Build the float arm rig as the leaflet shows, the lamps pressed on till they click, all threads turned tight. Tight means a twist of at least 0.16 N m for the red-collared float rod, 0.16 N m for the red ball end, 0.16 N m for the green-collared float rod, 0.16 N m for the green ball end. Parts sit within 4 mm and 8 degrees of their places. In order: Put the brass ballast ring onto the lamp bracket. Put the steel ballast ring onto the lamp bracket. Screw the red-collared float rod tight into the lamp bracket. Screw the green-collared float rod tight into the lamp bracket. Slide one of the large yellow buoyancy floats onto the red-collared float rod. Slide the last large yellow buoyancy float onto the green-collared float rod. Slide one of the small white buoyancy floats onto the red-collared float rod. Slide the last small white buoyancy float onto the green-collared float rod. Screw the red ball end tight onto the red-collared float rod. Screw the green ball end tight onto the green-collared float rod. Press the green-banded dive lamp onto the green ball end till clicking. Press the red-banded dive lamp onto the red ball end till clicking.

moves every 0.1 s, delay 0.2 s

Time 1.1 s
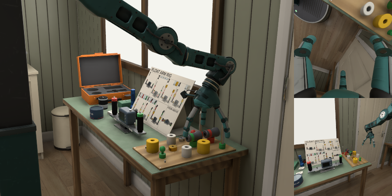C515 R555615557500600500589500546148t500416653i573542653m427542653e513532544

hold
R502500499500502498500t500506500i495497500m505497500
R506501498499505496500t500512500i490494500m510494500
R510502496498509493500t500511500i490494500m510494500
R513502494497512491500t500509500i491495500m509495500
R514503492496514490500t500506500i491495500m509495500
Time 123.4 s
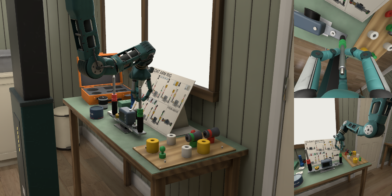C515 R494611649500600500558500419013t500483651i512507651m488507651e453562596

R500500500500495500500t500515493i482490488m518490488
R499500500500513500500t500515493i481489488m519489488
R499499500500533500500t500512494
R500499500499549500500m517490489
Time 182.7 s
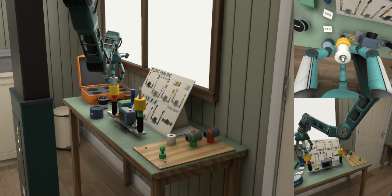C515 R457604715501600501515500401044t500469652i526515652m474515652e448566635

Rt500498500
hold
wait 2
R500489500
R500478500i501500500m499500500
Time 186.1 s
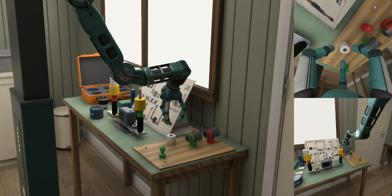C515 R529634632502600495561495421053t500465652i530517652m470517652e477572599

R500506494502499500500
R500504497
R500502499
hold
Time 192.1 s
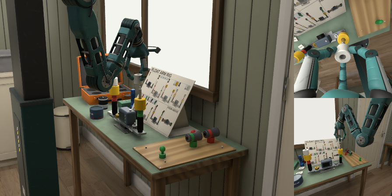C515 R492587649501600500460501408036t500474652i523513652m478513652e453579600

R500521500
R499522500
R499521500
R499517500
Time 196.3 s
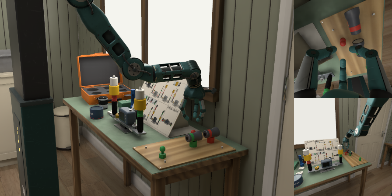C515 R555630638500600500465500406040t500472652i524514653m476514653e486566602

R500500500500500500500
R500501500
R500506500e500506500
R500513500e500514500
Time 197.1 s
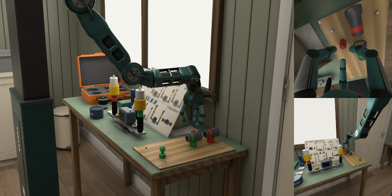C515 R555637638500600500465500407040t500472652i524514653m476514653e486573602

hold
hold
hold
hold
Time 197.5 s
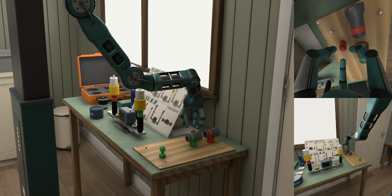C515 R555639638500600500465500407040t500472652i524514653m476514653e486575602

R501511500500499500500
R501521500501498500500
R501527500
R501527500
R500521500
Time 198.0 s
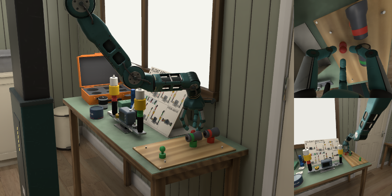C515 R555645638500600500466500406040t500472652i524514653m476514653e488573602

R499514500
R500508500
R500505500
R500503500
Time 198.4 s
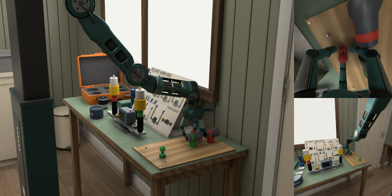C515 R555653638500600500466500406040t500472652i524514653m476514653e490571603

hold
hold
Rt500503500i497498500m503498500
Rt500508500i492495500m507496500
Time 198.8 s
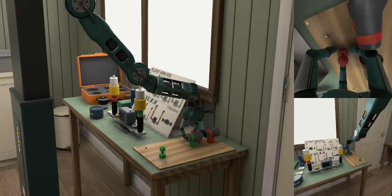C515 R555654638500600501466501406040t500472652i524514653m476514653e491571603

Rt500512500i490494500m510494500
Rt500502499i496498498m504498498
Rt500505498i491495496m508495496
Rt500510495i486492492m514492492
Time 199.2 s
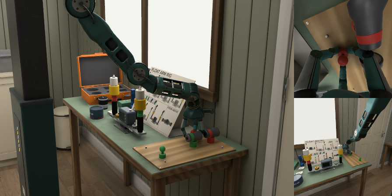C515 R555654638500600501466501406025t500480653i518510653m482510653e491571603

Rt500513494i484491491m515491492
Ri485491492
Rt500511495
hold
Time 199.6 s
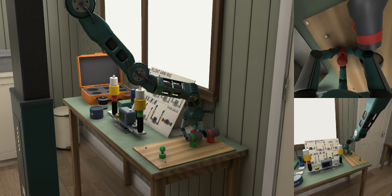C515 R555654638500600500466500406022t500480651i516510652m483510651e491571603

hold
R500498500
R500492500e500493500
R500485500e501484500
R500477500e500479500
R500473500e498480499
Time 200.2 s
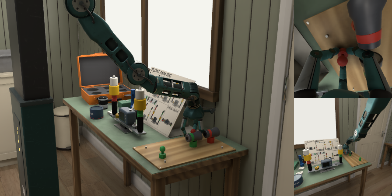C515 R555653638500600500466500406022t500480651i516510652m483510651e490570603

R500474500e498481499
R500477500e499480500
R500479500e500479500
R500480500e501478500
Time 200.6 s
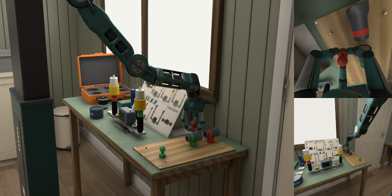C515 R555642638500600501466501406022t500480651i516510652m483510651e490562603

R500480500e501478500
R500478500e500479500
R500480500e501478501
R499487500e504478501
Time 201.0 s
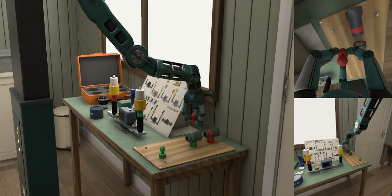C515 R555632638500600500466500406022t500480651i516510652m483510651e490551603

R500495500
hold
hold
hold
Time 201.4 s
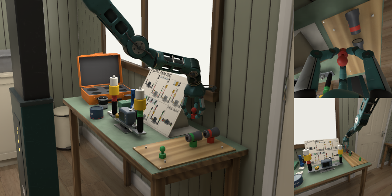C515 R555627638500600501466501406022t500480651i516510652m483510651e491544603

hold
R498489501499499500500
R496477503499497500500t500511495i486491493m514491493
R490466509498494500500i486490493m514491493
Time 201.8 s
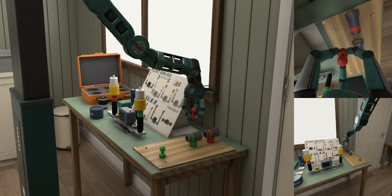C515 R555627638500600500466500406022t500480651i516510652m483510651e490546603

R483460515496490500500i486490493m514491493
R479463521495486500500i486490492m514491493
R477470525494484500500i486490492m514491493
R477476527495483500500i486490492m514491493
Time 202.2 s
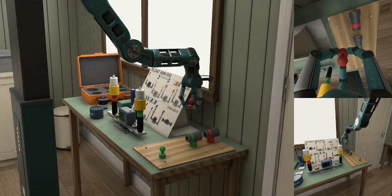C515 R550613643501600496477497403022t500480651i517510652m483510652e483549605

R478481527495482500500i486490492m514491492
R480484526496482500500i486490492m514491492
R480487526497482500500i486490492m514491492
R480488526497482500500i486490492m514491493
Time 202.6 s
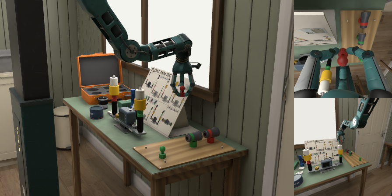C515 R540603654503599489503489401022t500480651i517510652m484510652e481549611

R480490526497482500500i486490492m513491493
R480491525498483501500i486490492m513491493
R479491526498482501500i486490492m514491492
R478492525498482500500i486490492m514491492
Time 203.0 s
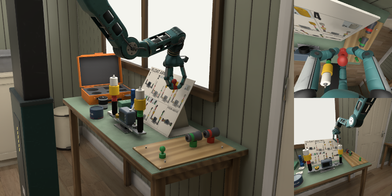C515 R532599665507599486528484405022t500480651i517510652m483510652e480547618

R478493525499482500500i486490492m514491492
R478493525499482501500i486490492m513491493
R477493525499482501500i486490492m513491493
R476494524499482501500i486490492m513491493
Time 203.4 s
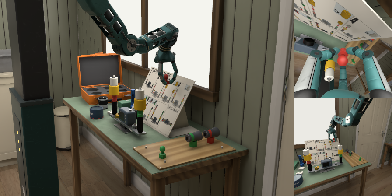C515 R523595676511598486552482417022t500480651i517510652m484509652e479544625

R475495524499482501500i486490492m513491493
R475495523500482502500i486490492m513491493
R474494523500483502500i486489492m513490493
R472494522500482502500i486489492m513490493
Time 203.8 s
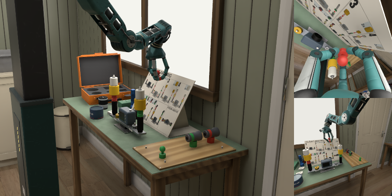C515 R513593686513598487573482434022t500480651i517510652m484510652e476541632

R471495522500482502500i486489492m513490493
R471496521501482502500i487489492m513490492
R470495521501482502500i487489492m513490492
R468495519501482503500i487489492m513490492
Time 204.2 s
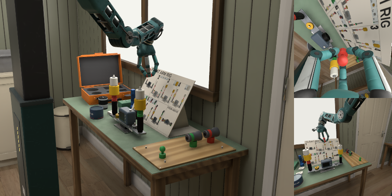C515 R501591696513599491588484456022t500480651i517510652m483510652e473538639

R468495518501482503500i487489492m513490493
R467495517500482503500i487489492m513490493
R466495516500483503500i487489492m513490493
R465495516501483504500i487489492m513490493
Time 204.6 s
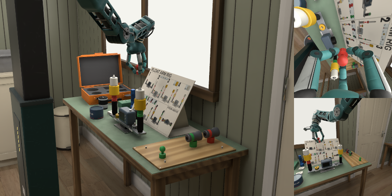C515 R488589704512599496597488480022t500480651i517510652m484509652e468534645

R464496514501483504500i487489492m513490492
R463496512501482504500i487489492m513490492
R464497511501483505500i487489492m513490492
R469497509501486505500i487489492m513490493
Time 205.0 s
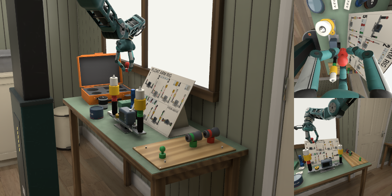C515 R472587711507600499600493506022t500480651i516510652m484510652e462530651

R474498506500488504500i487489492m513490493
R482499503500492502500i487489492m513490493
R488499501500495502500i487489492m513490492
R493500500500497501500i487489492m513490492
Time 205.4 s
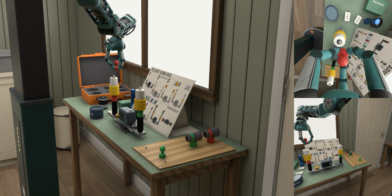C515 R459586714501600501597498526022t500480651i516510652m484510652e458527655

R496500500500498501500i487489492m513490492
Ri487489492m513490493
R500500500i487489492m513490493
Ri487488492m513490493
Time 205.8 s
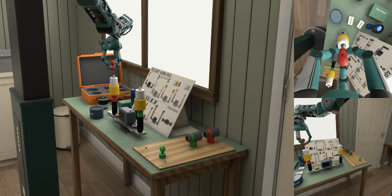C515 R457586715500600501595500530022t500480651i517510652m484509652e457526656

Ri487488492m513490493
R501501500i487488492m513490492
R501509500499500500500i487488492m513490492
R502517501i487488492m513490492
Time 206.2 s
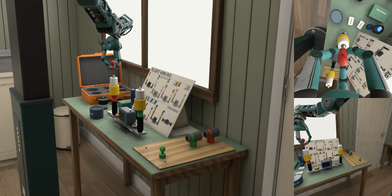C515 R457587715500600501595500530022t500480651i516510652m483510652e457526656

R502519500i487488492m513490493
R501515500i487488492m513490493
R500510500i487488492m513490493
R500506500i487488492m513490493
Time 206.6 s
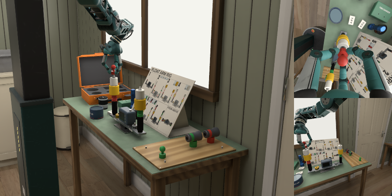C515 R457594715500600500595500530022t500480651i516510652m484510652e458523657

Ri487488492m513490492
Ri488488492m513490492
Ri488488492m513490492
Ri488488492m513490493
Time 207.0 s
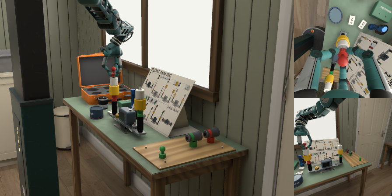C515 R457595715500600500595500530022t500480651i516509652m484509652e458522658

Ri488488493m513490493
R500502500500505499500t500512495i488488493m513490493
R500502500500513499500i488488493m513490493
R500502499500522500500i488488493m513490493
